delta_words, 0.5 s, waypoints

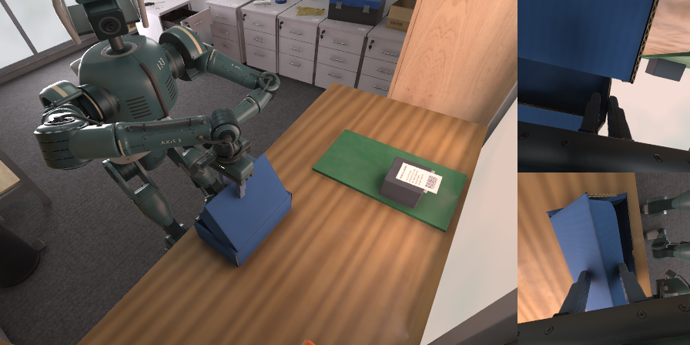R -100 586 483, -3 100 2, -78 -4 62, 42. L -38 646 605, 77 11 -63, 63 0 77, 12. Base. Camera 1587, -4 74 67, 100 6 0

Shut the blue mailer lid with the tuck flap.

R left 1 down 5 away 1 tipaway 0 open 3 L left 12 up 6 away 66 tipaway 0 open 3 B500500500
